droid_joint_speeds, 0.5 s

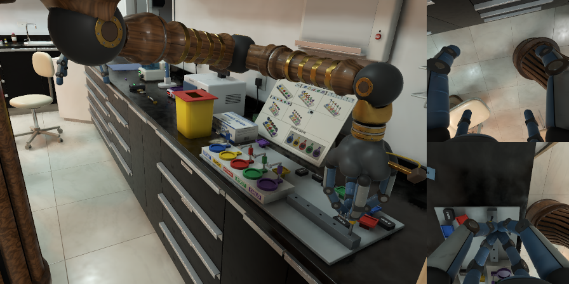R joints 10 81 94 115 102 90 -45, 317 -727 110, 3 -3 -100, -18 98 -3, 5, tips 0 -12 177, 12 -2 177, -2 12 177, -14 2 177. L joints 66 105 -86 131 -76 83 -25, 508 265 264, 0 0 -100, 0 -100 0, 195, tips 0 110 179, 110 0 179, 0 -110 179, -110 0 179. Torso joints 373. Base. Camera -336 -696 506, 83 40 -39, 45 -89 4

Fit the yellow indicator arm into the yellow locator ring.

[-0.03, 0.07, -0.14, 0.03, -0.13, 0.10, 0.01, 1.00, 0.000, 0.000, 0.000, 0.000, 0.000, 0.000, 0.000, 0.000, 0.000, -0.003, -0.004, 0.002, 0.00, 0.00, -0.01, 0.00, -0.01, 0.00, 0.00, 0.00, 0.000, 0.000, 0.000, 0.000, 0.000, 0.000, 0.000, 0.000, 0.000, 0.000, 0.000, 0.000, 0.003, 0.000, 0.000, 0.000]
